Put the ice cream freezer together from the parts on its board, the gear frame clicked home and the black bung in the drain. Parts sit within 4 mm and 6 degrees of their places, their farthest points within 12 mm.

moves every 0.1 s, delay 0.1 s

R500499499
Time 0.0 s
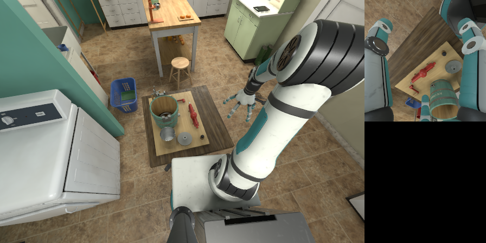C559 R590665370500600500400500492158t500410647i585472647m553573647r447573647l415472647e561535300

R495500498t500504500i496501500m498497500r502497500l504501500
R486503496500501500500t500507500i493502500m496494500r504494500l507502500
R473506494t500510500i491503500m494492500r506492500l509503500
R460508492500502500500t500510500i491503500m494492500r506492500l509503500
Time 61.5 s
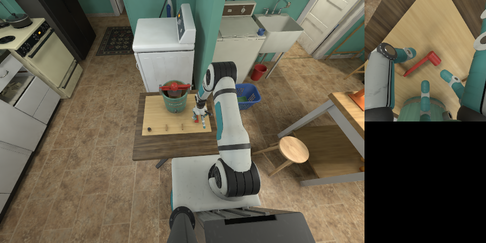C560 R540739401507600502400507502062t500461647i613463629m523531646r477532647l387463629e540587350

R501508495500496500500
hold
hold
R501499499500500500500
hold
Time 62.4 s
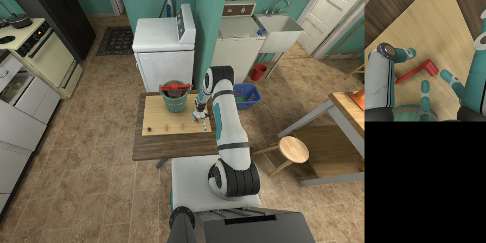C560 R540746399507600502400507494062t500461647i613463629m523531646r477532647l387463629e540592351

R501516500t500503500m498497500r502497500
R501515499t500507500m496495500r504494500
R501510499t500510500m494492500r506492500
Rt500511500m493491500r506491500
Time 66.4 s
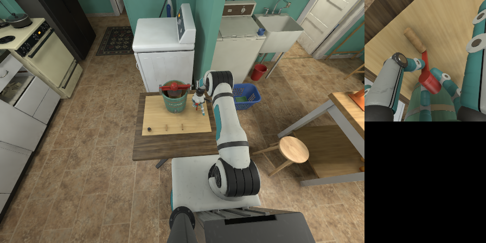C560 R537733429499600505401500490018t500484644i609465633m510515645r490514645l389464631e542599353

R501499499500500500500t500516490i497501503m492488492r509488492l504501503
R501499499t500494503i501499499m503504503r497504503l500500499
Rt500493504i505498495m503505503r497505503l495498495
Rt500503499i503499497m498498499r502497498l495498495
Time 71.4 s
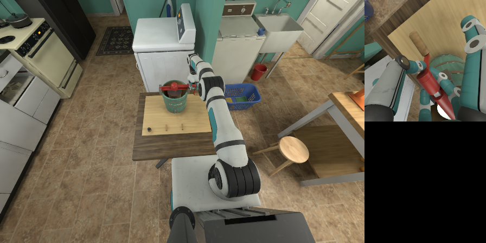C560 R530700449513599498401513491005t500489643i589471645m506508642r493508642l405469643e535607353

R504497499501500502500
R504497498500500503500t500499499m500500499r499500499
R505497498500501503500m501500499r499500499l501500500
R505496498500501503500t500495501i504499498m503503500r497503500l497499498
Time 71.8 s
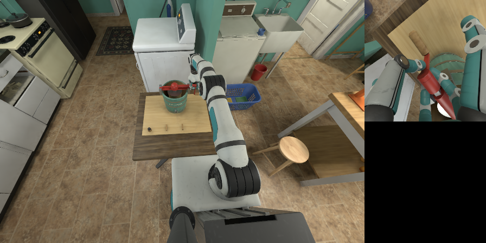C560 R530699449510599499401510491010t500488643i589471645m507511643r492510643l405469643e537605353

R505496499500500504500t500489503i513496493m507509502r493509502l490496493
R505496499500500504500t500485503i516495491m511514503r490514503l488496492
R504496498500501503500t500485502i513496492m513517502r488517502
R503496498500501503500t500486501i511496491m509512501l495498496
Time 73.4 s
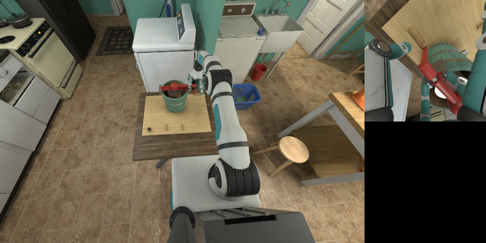C560 R529692449495600499400495493085t500449647i612464629m530541646r470541646l393465634e540597352

R487498497
R489499497
R492500498
R496501499500500498500
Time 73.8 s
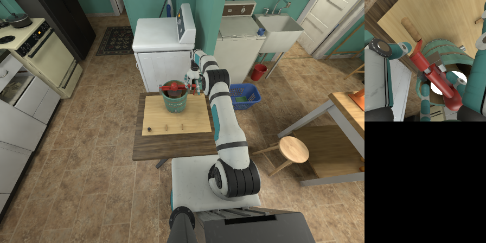C560 R523691448495600499400495493086t500449647i612464629m530541646r470541646l393465634e537597352

R498502499500500494500
R499503498501500492500
R499504498501500491500t500502500m499499500r501499500l495498495
R500504498t500505500m497496500r503496500
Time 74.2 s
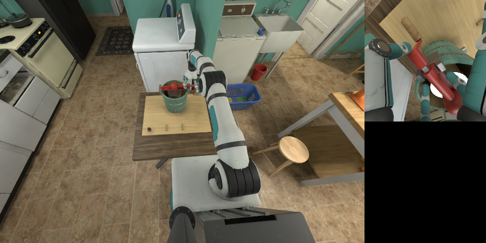C560 R521693448503600500400503493086t500449647i612464629m530541646r470541646l393465634e534599352

R500504499500500498500t500509500m495493500r505493500
Rt500500499m494491500r506491500
R499500498t500498499m494491500r507490500
R499499498t500506499i500500501m500499500r501498500
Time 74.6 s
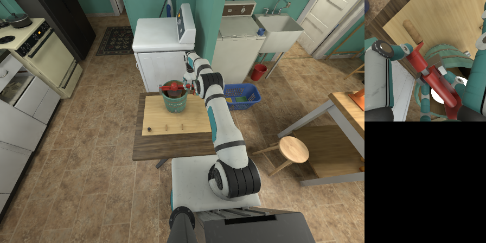C560 R521694448508600500401508493076t500452647i612464629m526537647r474537647l392465633e533601352

R500499498t500517497i498500502m498496498r504496498l498500498
R500499498t500527493i495502504m494491496r509491495l501500501
Rt500529490i494502505m491485494r512484493l504501503
Ri494502505m491484494r512483493l504501503
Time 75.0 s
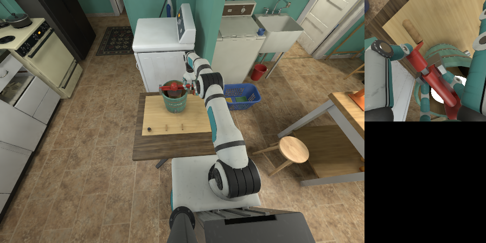C560 R521695448508600500401508493072t500454647i610464631m524535646r474535647l393465634e532601352

Rt500520493i494502505m487481493r516481492l505502504
Ri494502505m486482492r517482491l506502504
Ri494502504m486483492r518483491
Rt500517494i494502504m485484492
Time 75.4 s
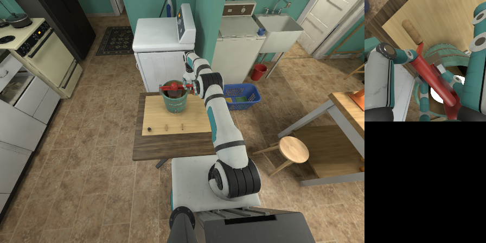C560 R520695448508600500401508493062t500464644i603467637m524532646r474532646l398467639e532601352

Ri493502504r519484491l504501502
R501498498t500510497i498501501m491491496r511491496l502501501
R501496498t500501500i503499498m499499500r501499500l499500499
R501494498t500499500m501500500r500501500
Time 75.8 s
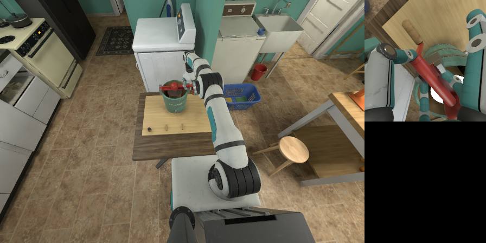C560 R520695448509600500401508493062t500464645i596469641m524532646r474532646l404469642e532601352

R501493498m501500500r500501500
R501492498t500500499m501501500r499501500
R501489499500500502500t500500499m501501500
R501485499500500503500t500497500m502503500r498502500
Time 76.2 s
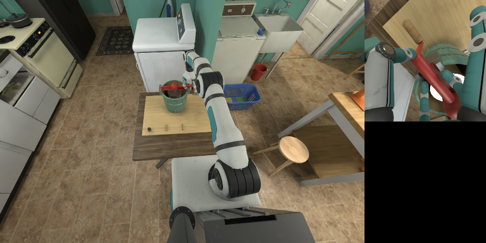C560 R520692448508600500401508493065t500461645i600468639m525533646r474533646l402468640e532599352

R502479498500500505500t500497500i501500499l499499500
R502476498500500505500t500496501i507498495m501503500r499503500l493498496
R502480499500500504500t500496501i509497494m501502500r500502500l490497493
R502488499t500496501i508497494r501502500l492497493
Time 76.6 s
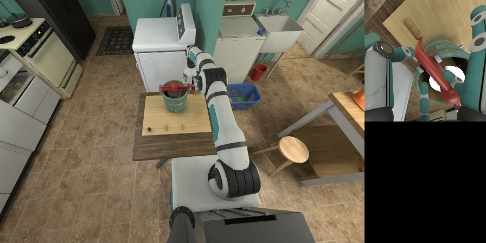C560 R520684448502600500400502493071t500458645i602467638m527535646r472535647l399467639e534594351

R502494499t500497501i506498495l495498495
Rl496499497
Ri503499497l494498495
hold
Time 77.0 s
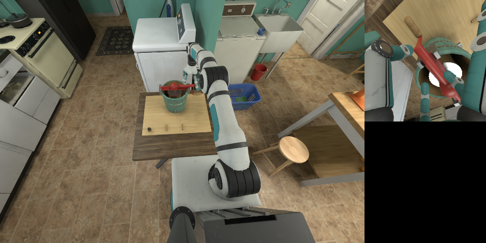C560 R520681448500600500400500493075t500454646i611464631m527537646r473537647l394465635e535592350

hold
hold
Rl499500499
R502498498
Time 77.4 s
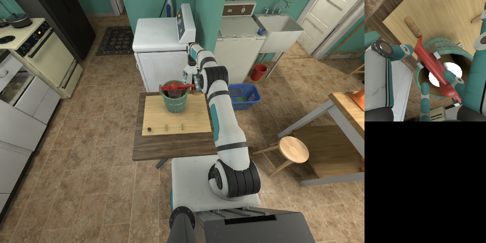C560 R520681448500600500400500493075t500454646i613464629m527537646r473537647l388463630e535592350

hold
hold
R501499499
Rm500501500r500501500
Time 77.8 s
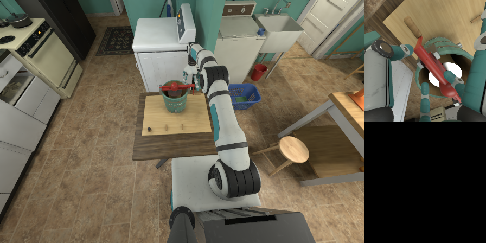C560 R520681448500600500400500493075t500454646i613464629m527537646r473537647l387464629e535592350

Rt500495502i497501503m503505502r497505502l503501503
Rt500481504i489503509m511516504r489516504l511503509
Rt500470503i480506514m520527502r480527502l520507514
Rt500467499i477507514m521529498r479529498l523507514
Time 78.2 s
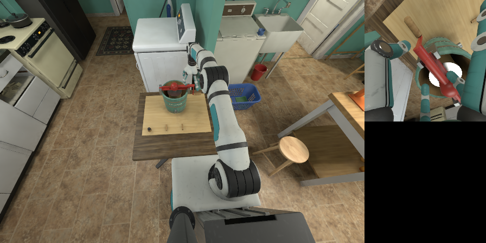C560 R520681448500600500400500493100t500442650i607465635m534547650r466547650l394465635e535592350

Rt500476497i483506509m515521496r485521496l517506509
Rt500485497
hold
hold
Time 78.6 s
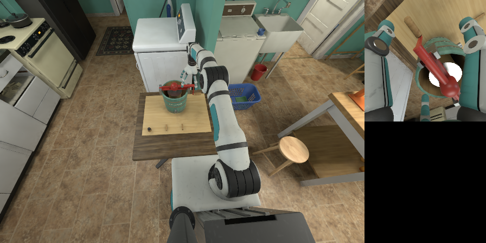C560 R520681448500600500400500493158t500411647i587472646m552572647r448572647l413472646e535592350

R495499493500499501500t500504500i497501501m499499500r500499500l502500501
R487499487500497501500t500509500i494502501m497496500r503496500l505501500
R477499479500495502500t500511500i491503501m495493500r505494500l508502500
R469499473500492502500t500510500i490503500m494492500r506492500l510503500
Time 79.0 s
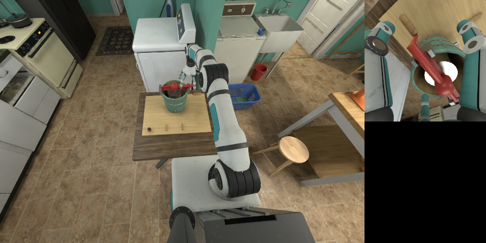C560 R516681444499600500401499490154t500416647i582474647m550569647r450569647l418473647e534589349

R465499469500490503500t500507499i490503499m494492499r506492499l510503499
R463500467499488503500t500505499i490503499m494492499r506492499l510503499
R462500466499487504500t500504500i490503500m494492500r506492500l510503500
R462500467499486504500t500505500i490503500m494491500r506492500l510503500
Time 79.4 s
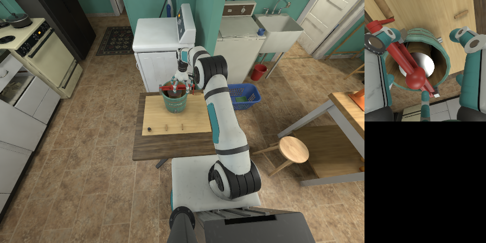C560 R500682431495600499404495474130t500426647i569478646m542558646r457559646l431477646e528577343

R462499467499485504500t500507500i490503500m494491500r506491500l510504500
R462500467499484505500t500508500i489503500m493491500r507491500l511504500
R462500467500484505500t500508500i489504500m493491500r507490500l511504500
R464501468499483505500t500508500i489504500m493491500r507490500l511504500
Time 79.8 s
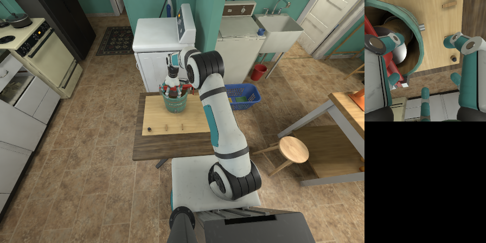C560 R483682417490599496413489453107t500434647i557481647m535548646r465549647l443481646e522570337

R465504469499483505500t500508500i489504500m493490500r507490500l511504500
R467509471499483505500t500508500i489504500m493490500r507491500l511504500
R470514474499483505500t500509500i489504500m493490500r507491500l511503500
R473520476499483505500t500510500i489504500m493491500r507491500l511503500
